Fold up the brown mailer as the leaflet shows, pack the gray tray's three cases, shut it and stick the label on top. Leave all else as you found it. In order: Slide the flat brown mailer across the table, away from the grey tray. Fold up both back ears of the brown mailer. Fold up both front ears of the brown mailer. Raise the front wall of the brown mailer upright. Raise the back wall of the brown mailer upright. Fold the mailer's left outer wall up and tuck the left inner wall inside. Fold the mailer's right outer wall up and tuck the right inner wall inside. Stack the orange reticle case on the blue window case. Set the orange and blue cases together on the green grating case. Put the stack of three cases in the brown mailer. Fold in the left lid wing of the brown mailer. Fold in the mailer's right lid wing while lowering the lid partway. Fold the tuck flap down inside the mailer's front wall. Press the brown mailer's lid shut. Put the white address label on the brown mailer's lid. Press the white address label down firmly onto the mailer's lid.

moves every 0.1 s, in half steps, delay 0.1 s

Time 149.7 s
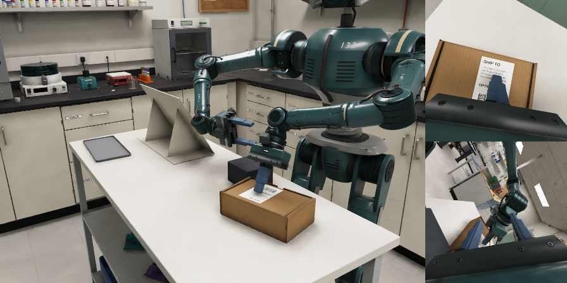C518 R532585528576500434486402484059e496547628 L530617489465586463427500568000e609553465

L503514501
L510502509
L518490519
L528490528
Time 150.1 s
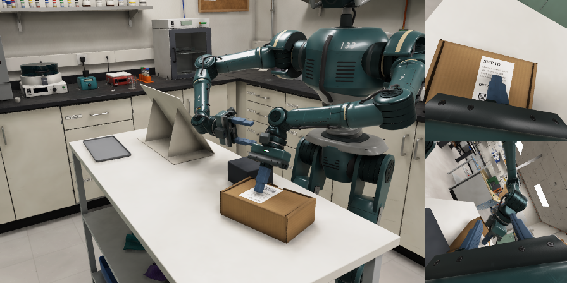C518 R531586528576499435486402484059e496547628 L531617490465586463427500569000e609553465

L532500533
L521516522
L507524508
L501518502
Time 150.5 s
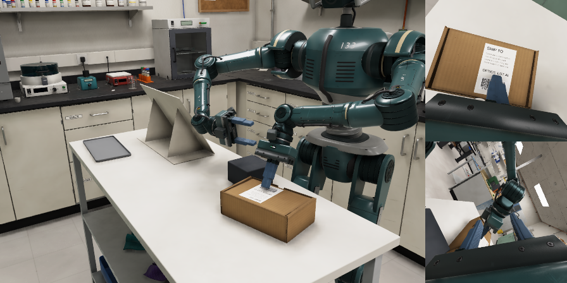C518 R531585528576499435486402484059e496547628 L536617495466587464427500569000e610554465

L501516502
hold
hold
hold
L501502502501502497540
